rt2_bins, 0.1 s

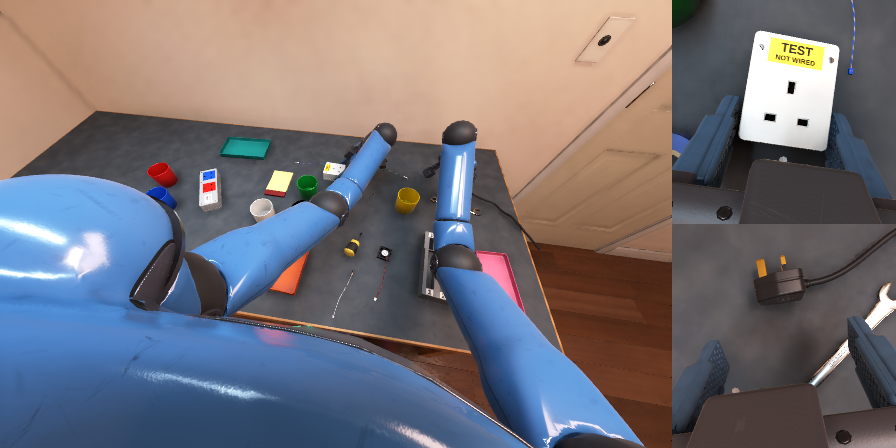R 743 -143 90, 39 -31 -87, -62 -79 0, 94. L 680 243 24, -9 58 -81, 99 15 0, 68. Base. Camera 95 26 635, 50 20 -84, 38 -93 0

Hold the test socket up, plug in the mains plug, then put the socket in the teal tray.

0 128 128 128 128 128 128 0 128 128 128 128 128 128 71 128 128 128
